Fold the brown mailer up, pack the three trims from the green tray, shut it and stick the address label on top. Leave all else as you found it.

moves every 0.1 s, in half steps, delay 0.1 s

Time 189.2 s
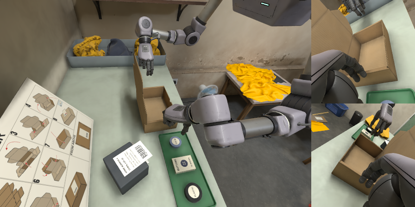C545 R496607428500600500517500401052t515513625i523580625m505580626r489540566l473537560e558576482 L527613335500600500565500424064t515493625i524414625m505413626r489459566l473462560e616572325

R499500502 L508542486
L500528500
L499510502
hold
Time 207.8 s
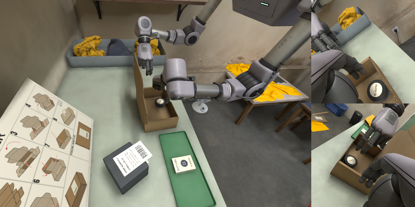C545 R495607427500600500517500401052t515513625i523580625m505580626r489540566l473537560e557576482 L517611380500600500524500403081t515501624i525405626m505406626r489460566l473462559e595579361

L520504398
L519502399
L520502398498502499500
L520502395
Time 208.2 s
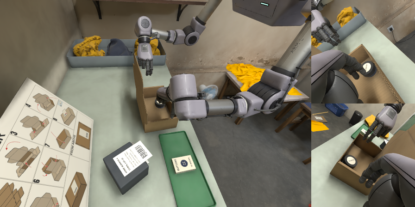C545 R495607427500600500517500401052t515513625i523580625m505580626r489540566l473537560e557576482 L521611358500600501522501402081t515501624i525405626m505405626r489460566l473462559e599577342

L519502399500502500500
L519504399500504500500
L520506402
L522512406
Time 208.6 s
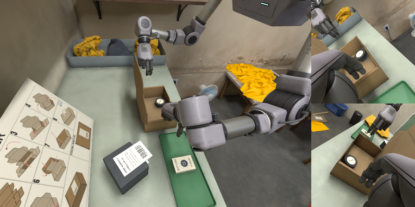C545 R496607427500600500517500401052t515513625i523580625m505580626r489540566l473537560e557576482 L525612336500600501520501402081t515501624i525405626m505406626r489460566l473462559e602571326

L525522412
L526530422
L524534433
L519528450
